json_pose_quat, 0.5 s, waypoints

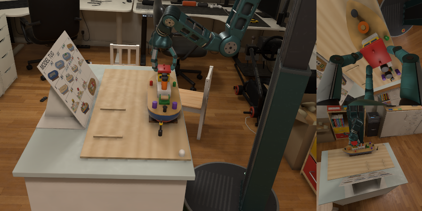R 425 72 176, -2 4 -100, -74 67 4, 57, tips 0 -27 152, 49 28 154, -24 14 153. Base. Camera 105 1292 716, 21 -84 -51, -96 -28 6
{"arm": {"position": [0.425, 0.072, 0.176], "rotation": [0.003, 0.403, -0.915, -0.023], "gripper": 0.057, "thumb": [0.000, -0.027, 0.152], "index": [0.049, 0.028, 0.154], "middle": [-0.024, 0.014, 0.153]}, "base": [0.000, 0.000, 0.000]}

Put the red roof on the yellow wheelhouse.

{"arm": {"position": [0.425, 0.072, 0.164], "rotation": [0.002, 0.403, -0.915, -0.023], "gripper": 0.043, "thumb": [0.000, -0.025, 0.151], "index": [0.037, 0.022, 0.154], "middle": [-0.020, 0.012, 0.152]}}
